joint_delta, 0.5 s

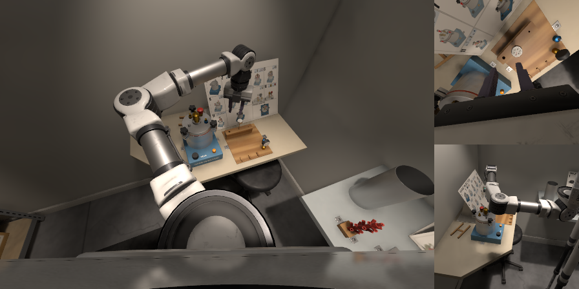R joints -39 96 85 99 83 95 136, 748 -94 174, 0 1 -100, -27 -96 0, 36. Torso joints 649. Base. Head -1 55. Camera 242 -1 625, 57 -1 -82, -2 -100 0

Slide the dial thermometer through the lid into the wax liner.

R540476533489530467455500 B500500500 E500500
